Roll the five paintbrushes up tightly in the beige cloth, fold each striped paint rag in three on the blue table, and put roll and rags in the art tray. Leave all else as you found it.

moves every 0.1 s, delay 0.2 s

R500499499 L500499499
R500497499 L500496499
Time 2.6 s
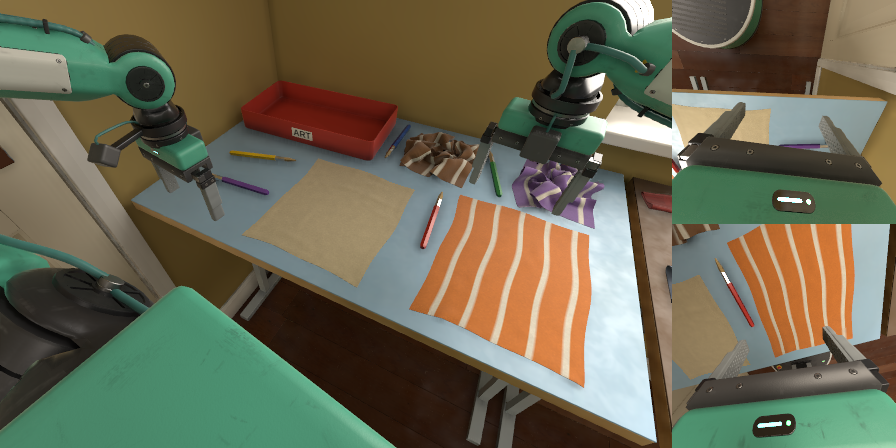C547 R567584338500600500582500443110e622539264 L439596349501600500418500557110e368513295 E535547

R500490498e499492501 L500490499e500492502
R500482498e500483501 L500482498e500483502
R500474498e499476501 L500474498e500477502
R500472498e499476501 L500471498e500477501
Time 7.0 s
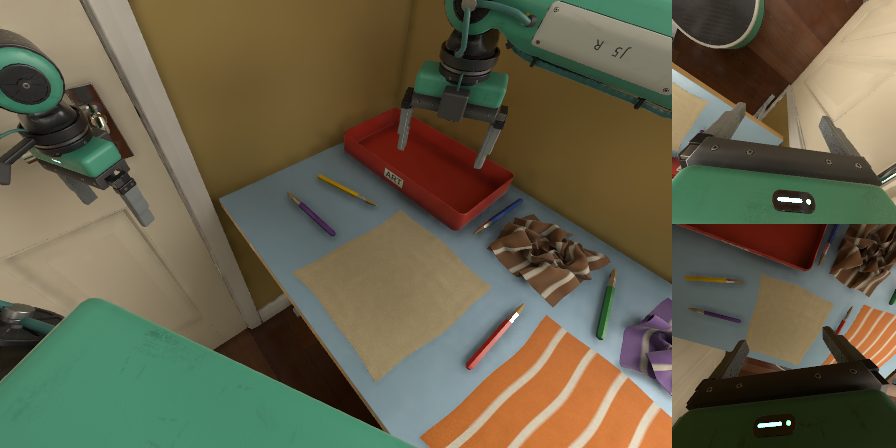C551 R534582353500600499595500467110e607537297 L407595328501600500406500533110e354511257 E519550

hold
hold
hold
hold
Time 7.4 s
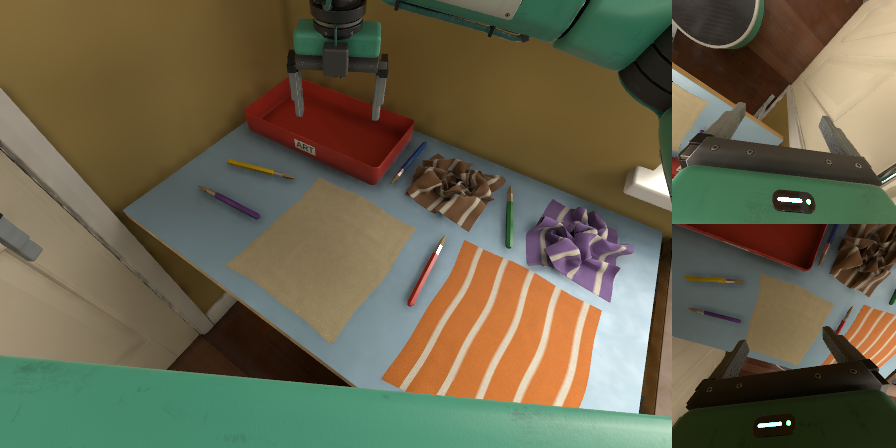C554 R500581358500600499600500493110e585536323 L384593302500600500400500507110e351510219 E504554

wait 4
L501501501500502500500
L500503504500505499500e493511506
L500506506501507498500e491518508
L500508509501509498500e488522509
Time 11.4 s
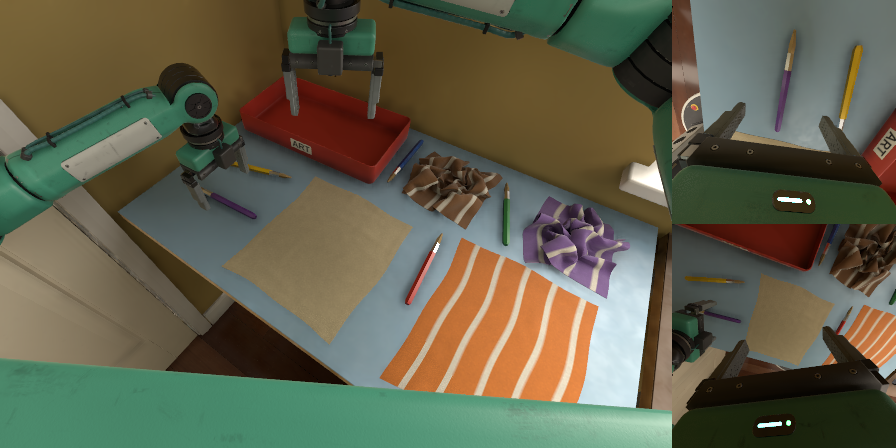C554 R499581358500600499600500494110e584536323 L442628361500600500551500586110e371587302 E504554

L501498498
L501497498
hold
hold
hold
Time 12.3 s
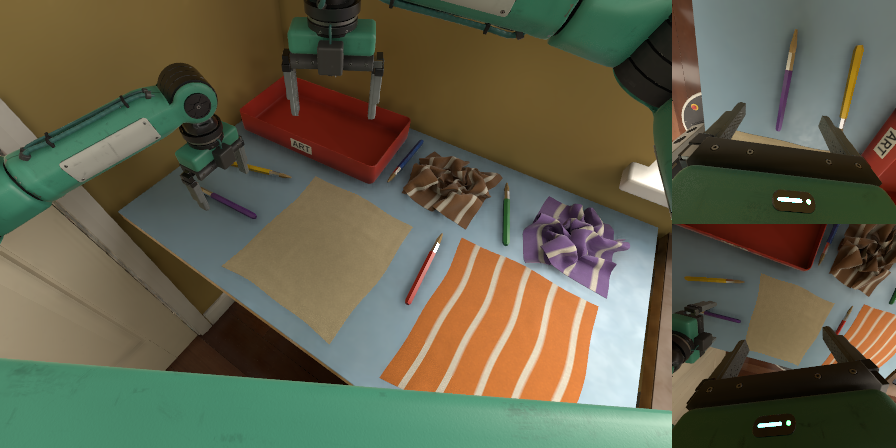C554 R500581357500600499600500492110e585536322 L442628361500600500551500586105e371587302 E504554

R519508483500507500495 L501507498500500500495
R521511481500507500500 L501507498
R525515478500507500495 L501508499500500500495
R527518476500507500500 L501509499
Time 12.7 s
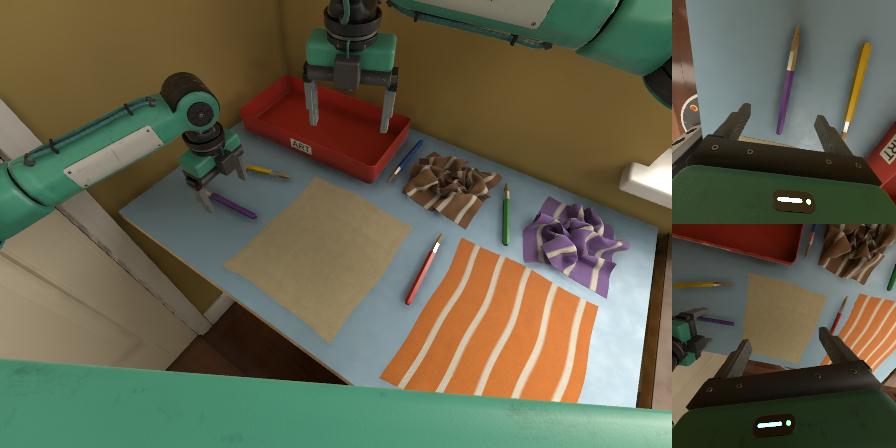C554 R506583352500600499598500483100e593537321 L442632360500600500551500586095e371588301 E504554

R529522473500506500495 L501510499501500500495
R530525472500506500500 L501510499
R531528471500507500495 L500510499500500500495
R530530471500507500500 L500510499
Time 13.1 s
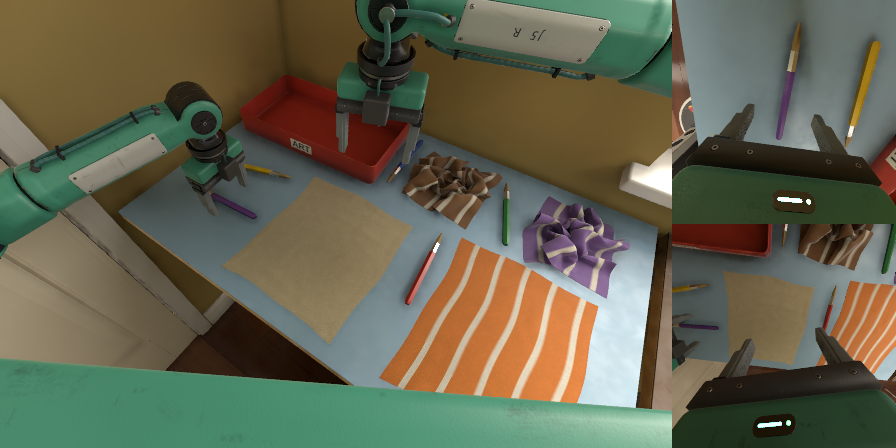C554 R518593341500600500596500472090e609542315 L442636360500600500551500586085e371590300 E504554

R529532471500507500495 L501507499500500500495
R527532473500506500500e528514482 L501504499
R524531476499506500495 L501502500500500500495
R521530479500507500500 L500503499
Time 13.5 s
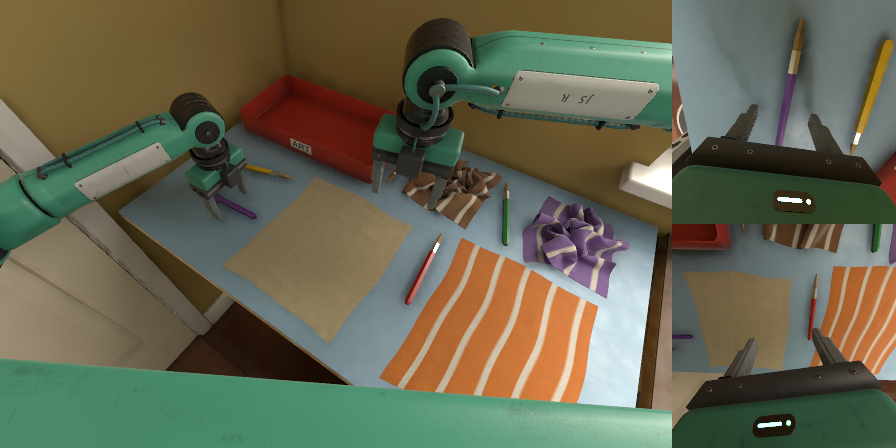C554 R529604331500600500593500464080e619548309 L442640360500600500551500586075e371591300 E504554

R517528482500507500495 L500503499500500500495
R514525485500506500500 L500503499
R510522489500506500495 L500503499500500500495
R507520492500506500500 L500503499
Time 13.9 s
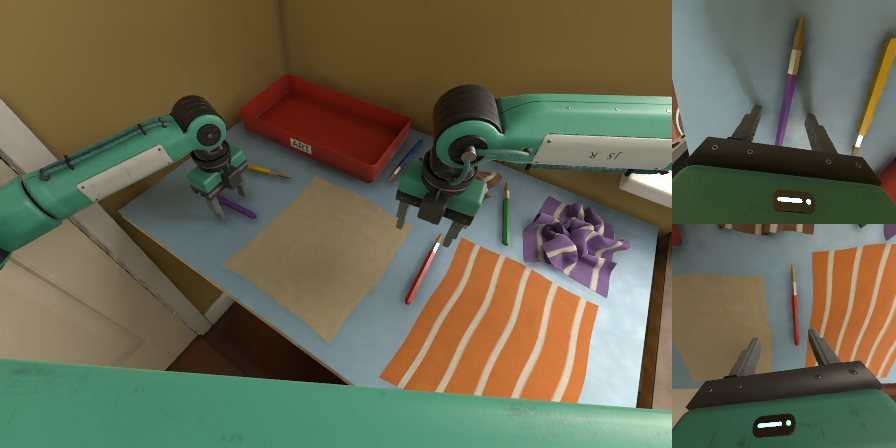C554 R538616322500600500589500455070e628554303 L442641360500600500551500586065e371592300 E504554

R505518494500504500495 L500501499500500500495
R503515497
R501509498500500500495 L500501499500500500495
hold
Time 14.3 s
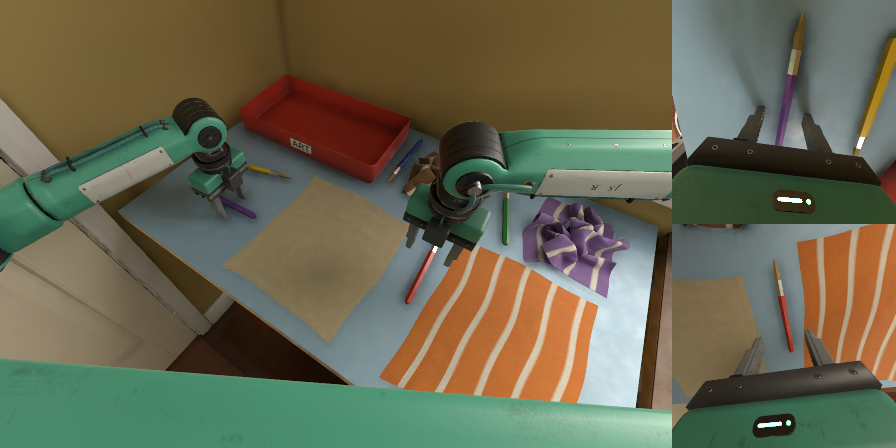C554 R541626318500600500585500448060e631560300 L442642361500600500551500586055e371592300 E504554

R500499499500500500495 L500501499500500500495
hold
R500499500500500500495 L500501499500500500495
hold
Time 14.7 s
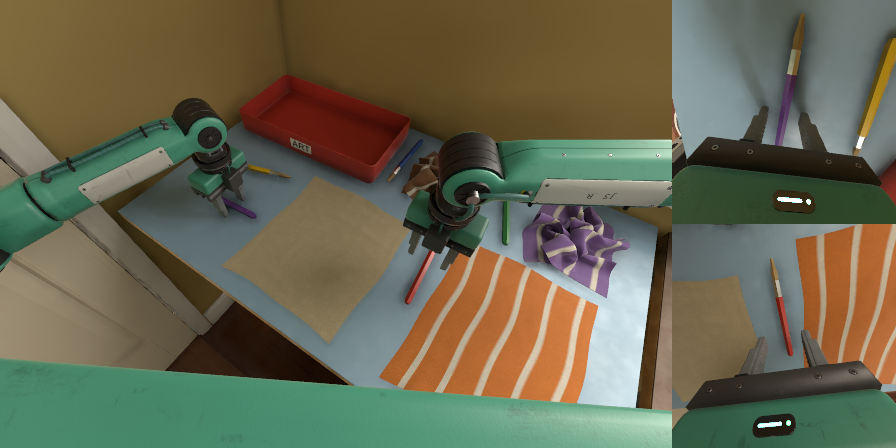C554 R541628318500600500585500448050e631560300 L442642361500600500551500586045e371592300 E504554

R500499499500500500495 L500501499500500500496
hold
hold
hold
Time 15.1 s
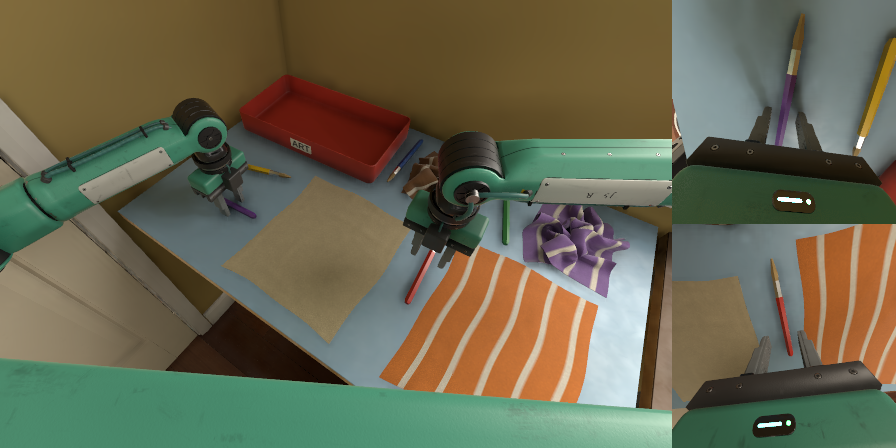C554 R541628318500600500585500448040e631560300 L442642361500600500551500586037e371592300 E504554

L500499499
L500498499500500500497
L500497499500500500497
L500497499500500500497
hold
L500499499500500500497
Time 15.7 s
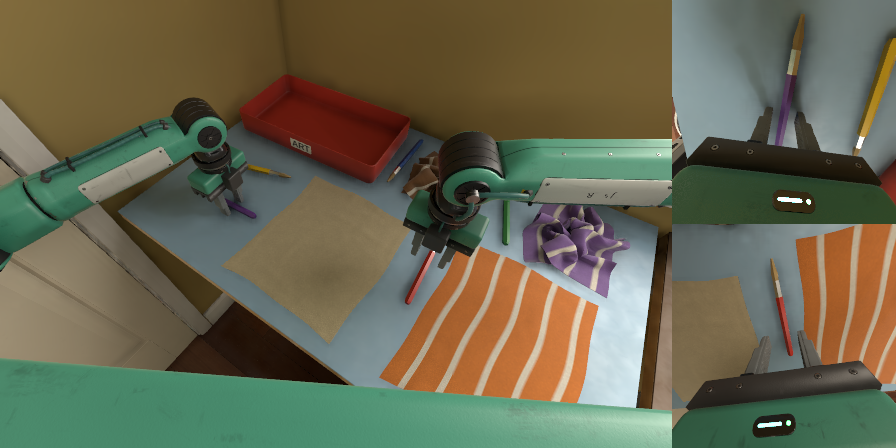C554 R541627318500600500585500448040e631560300 L442642361500600500551500586033e371592300 E504554

hold
L500499499500500500497
hold
L500499499500500500497
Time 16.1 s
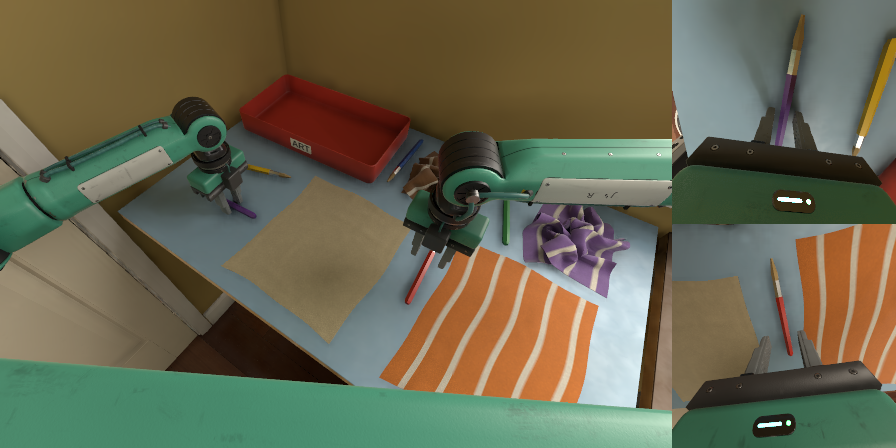C554 R541627318500600500585500448040e631560300 L442642361500600500551500586028e371592300 E504554

hold
L500499499500500500497
hold
L500499499500500500497
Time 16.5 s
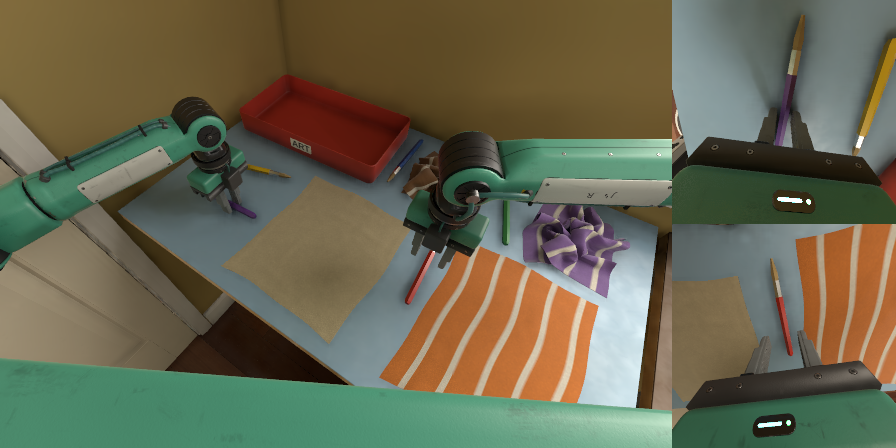C554 R541627318500600500585500448040e631560300 L442642361500600500551500586019e371592300 E504554

hold
L500499499500500501497
hold
L501499499500500500497
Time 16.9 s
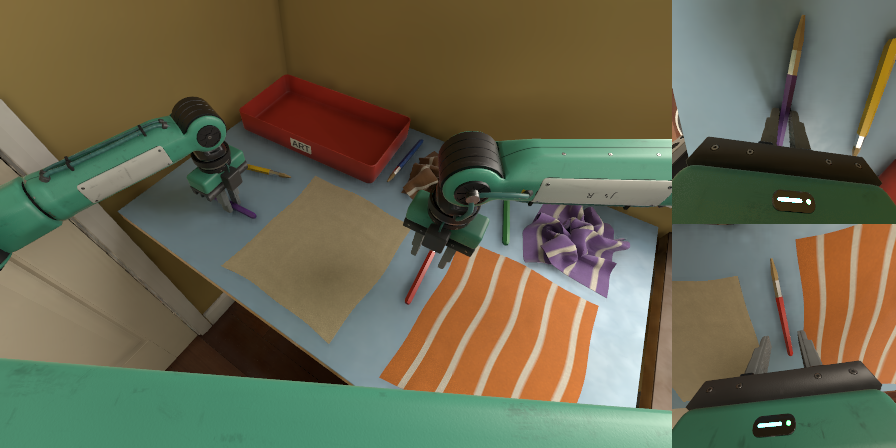C554 R541627318500600500585500448040e631560300 L442642361500600500551500586016e371592300 E504554

hold
L500499500501500500497
L500499500501500500497
L500499499500500500497
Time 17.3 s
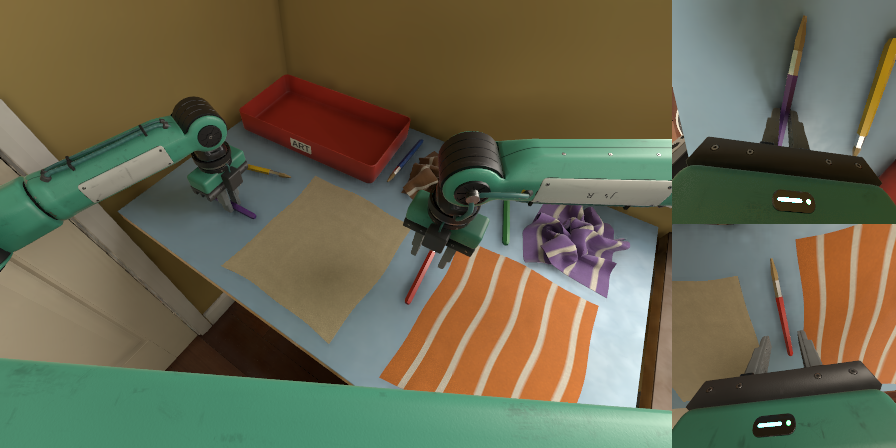C554 R541627318500600500585500448040e631560300 L442642361500600500551500586013e371592300 E504554

hold
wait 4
L502493499
L505487498500501500500
L510484496
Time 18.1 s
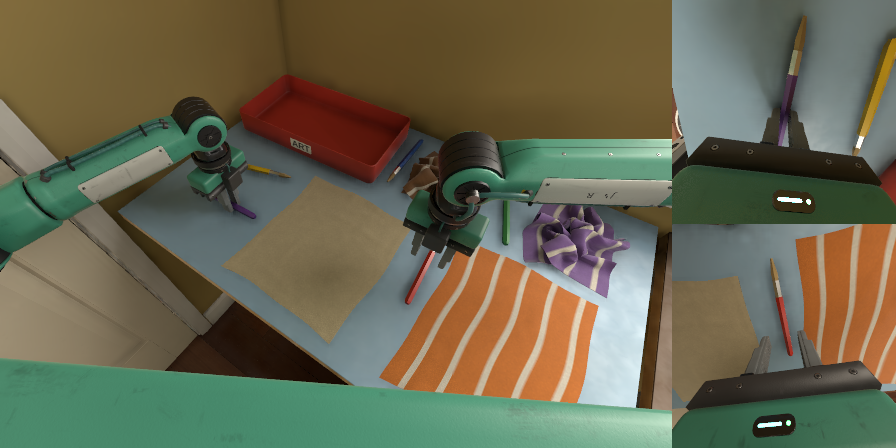C554 R541627318500600500585500448040e631560300 L442642361500600500551500586013e371592300 E504554

L516484495500501500500
L522486493500501500500
L529487491
L535489489500501500500
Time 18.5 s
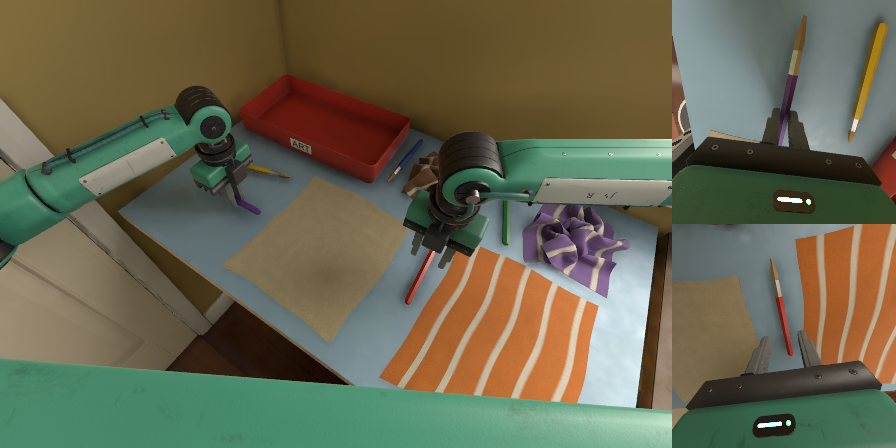C554 R541627318500600500585500448040e631560300 L446635359500600500552500585013e373591302 E504554

L540491488500502500500
L544494486
L548495485500501500500e531500521
L549498485500501500500e532495522
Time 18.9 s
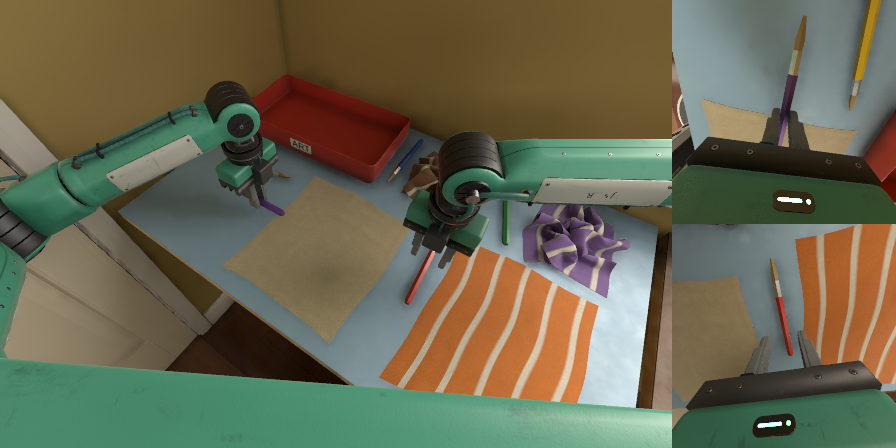C554 R541627318500600500585500448040e631560300 L461632355500600500554500584013e380592308 E504554

R500499499 L548500486e534498520
L545503486500501500500
L542504487500502500500
L537507488
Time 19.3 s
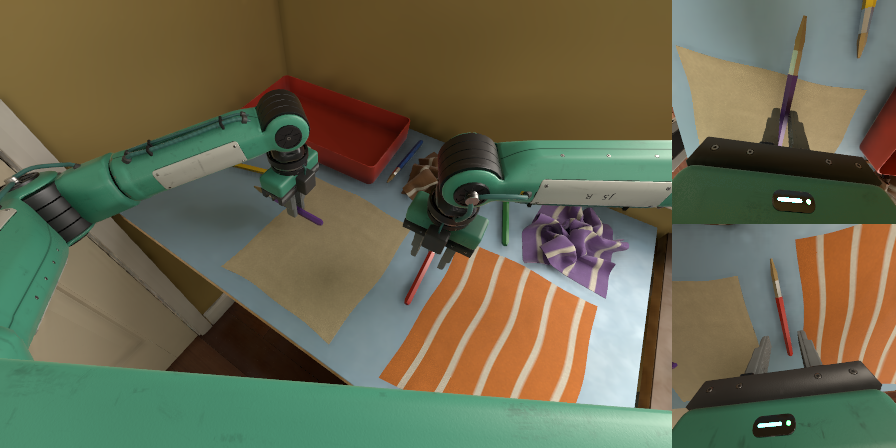C554 R541628318500600500585500448040e631560300 L481632349500600500555501584013e394593317 E504554

L532508490500501499500
L526509492501501499500
L520510493
L514512494500501500500
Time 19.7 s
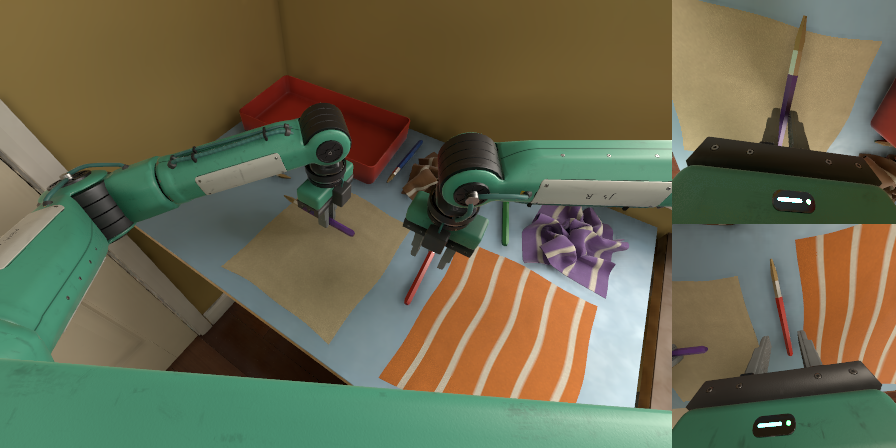C554 R541628318500600500585500448040e631560300 L498636345500600500557500582013e409597321 E504554

L509512497
L504509498
L500505499
L499503499
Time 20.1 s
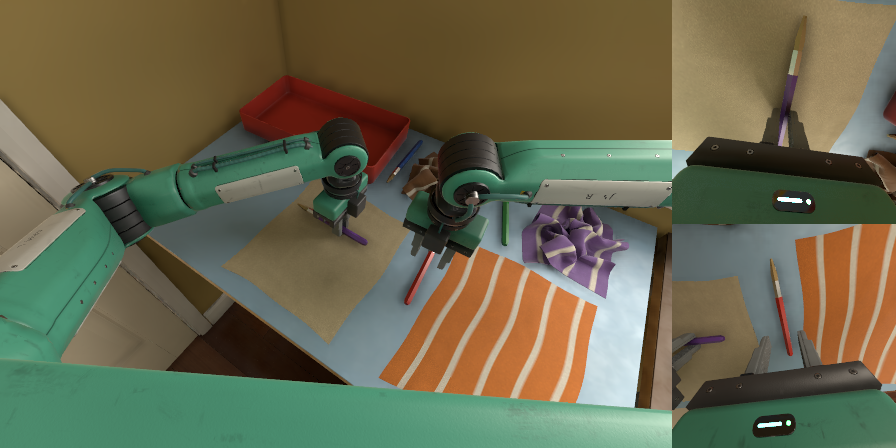C554 R541628318500600500585500448040e631560300 L502640343500600500558500582013e413599322 E504554

L499502499
hold
hold
hold
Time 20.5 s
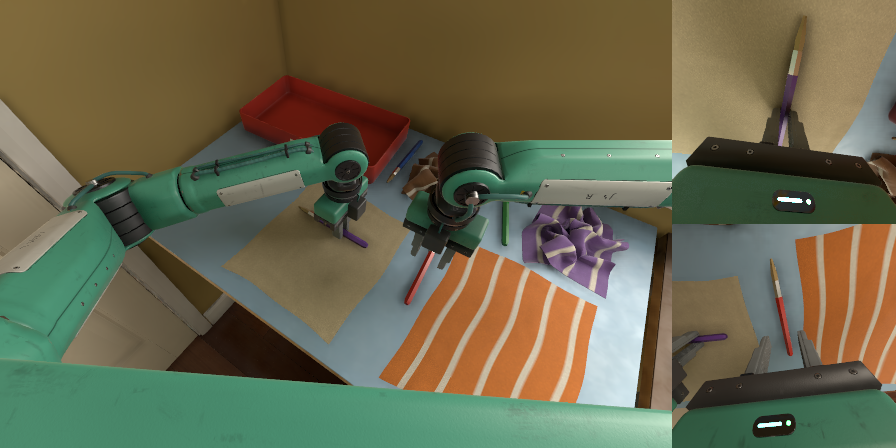C554 R541628318500600500585500448040e631560300 L502642343500600500558500582013e413600321 E504554

hold
hold
L499500500
L498500500
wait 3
L500499499500500500511
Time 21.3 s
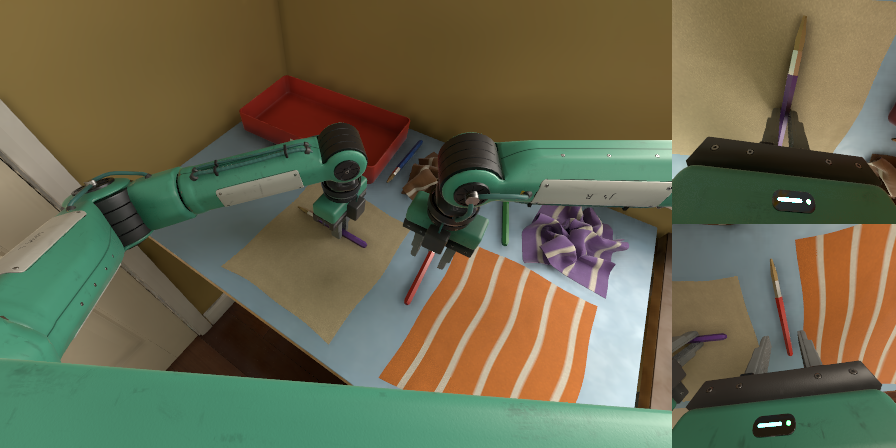C554 R541628318500600500585500448040e631560300 L502642344500600500558500582013e412600321 E504554

hold
hold
hold
hold
hold
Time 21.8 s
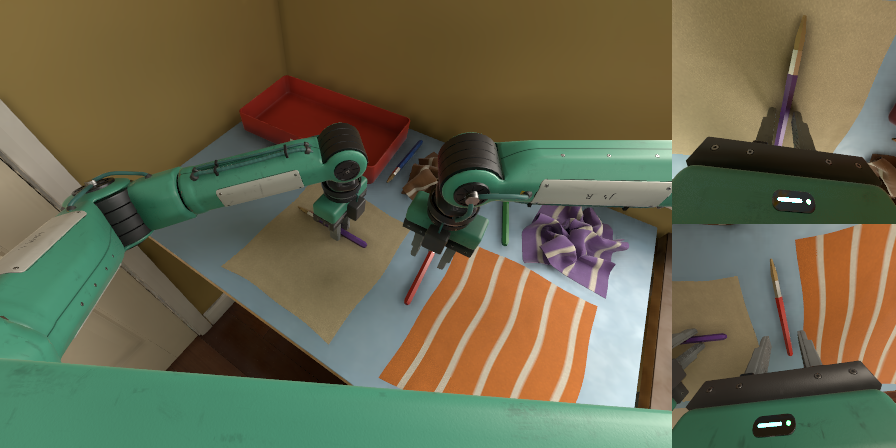C554 R541628318500600500585500448040e631560300 L502642343500600500558500582024e412600321 E504554

L499496499
L499491499
L498486501500499500500
L497485502500498500500
L493486505500497500500
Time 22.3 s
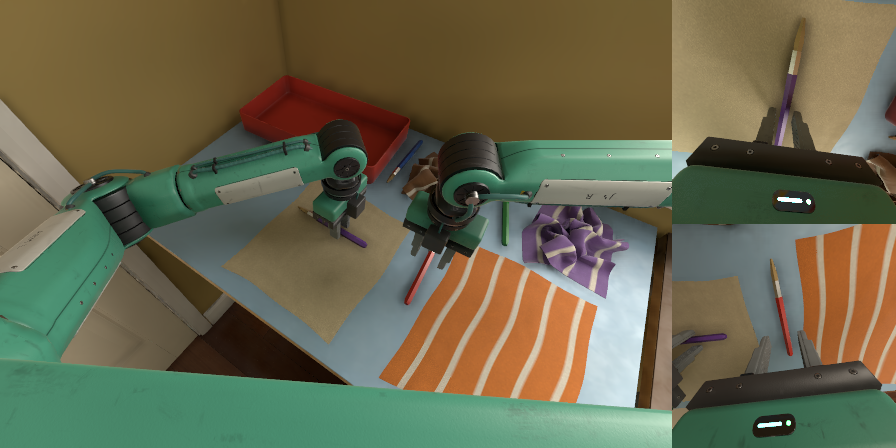C554 R541628318500600500585500448040e631560300 L502640344500600500557500582024e412599321 E504554

L489487509500496500500
L484487513500496500503
L480488515500496500500
L475490519500496500503
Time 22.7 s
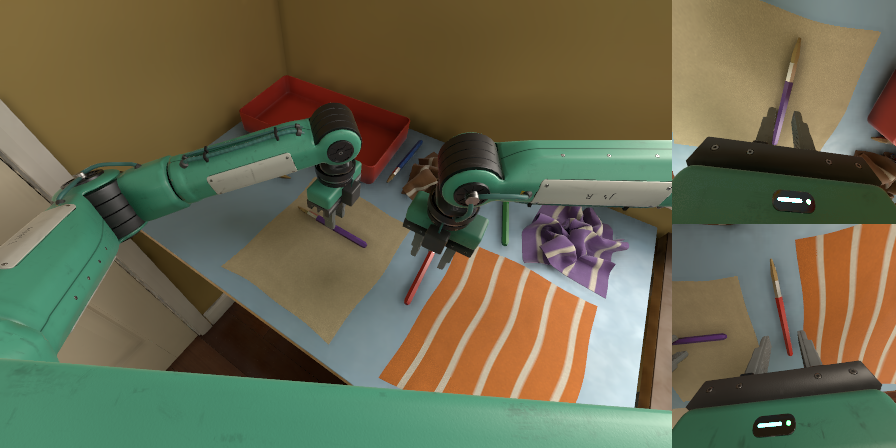C554 R541628318500600500585500448040e631560300 L498634347500600500553500585024e411597322 E504554

L471491524501496500500
L468492527501496500500
L465493529500496500500
L462495531500496500503
